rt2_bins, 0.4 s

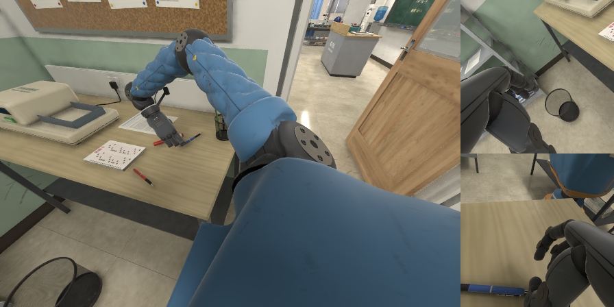R 471 -506 47, -14 -31 -94, -74 67 -11, 13, tips 17 26 108, 26 67 109, 6 44 75, -13 40 67. L 495 -47 238, 0 0 -100, -100 0 0, 96, tips 17 13 122, 29 -106 123, 6 -107 125, -18 -107 121. Camera 130 -82 443, 20 -71 -68, -96 -28 0

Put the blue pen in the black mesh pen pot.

0 132 116 120 127 128 132 220 128 128 128 128 128 128 128 128 128 128 128 128 128 128 128 128 128 128 0 128 128 128 128 128 128 128 128 128 128 128 128
